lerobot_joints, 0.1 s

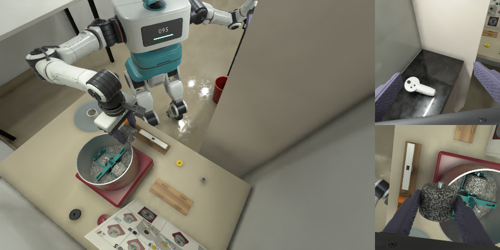R joints 110 48 -90 78 -80 107 0, 513 -325 1034, 0 0 -100, 53 -85 0, 58. L joints -5 67 60 119 -74 90 -5, 396 391 1137, 72 -46 -52, -50 -86 6, 128. Torso joints 300. Base. Camera 848 -318 1627, -39 31 -87, 49 87 8
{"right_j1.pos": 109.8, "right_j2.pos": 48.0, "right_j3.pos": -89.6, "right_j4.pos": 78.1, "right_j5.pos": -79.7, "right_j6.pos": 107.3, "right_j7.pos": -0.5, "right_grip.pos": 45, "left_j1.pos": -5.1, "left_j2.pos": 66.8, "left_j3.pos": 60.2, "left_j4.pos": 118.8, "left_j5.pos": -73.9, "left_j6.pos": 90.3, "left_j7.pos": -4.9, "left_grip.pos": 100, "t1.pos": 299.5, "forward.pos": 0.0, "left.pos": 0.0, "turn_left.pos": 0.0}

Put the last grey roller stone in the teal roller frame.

{"right_j1.pos": 110.1, "right_j2.pos": 47.9, "right_j3.pos": -89.6, "right_j4.pos": 78.3, "right_j5.pos": -79.7, "right_j6.pos": 107.5, "right_j7.pos": -0.2, "right_grip.pos": 37, "left_j1.pos": -5.1, "left_j2.pos": 66.4, "left_j3.pos": 60.6, "left_j4.pos": 118.9, "left_j5.pos": -73.9, "left_j6.pos": 90.6, "left_j7.pos": -5.0, "left_grip.pos": 100, "t1.pos": 299.7, "forward.pos": 6.9, "left.pos": -0.1, "turn_left.pos": -2.4}
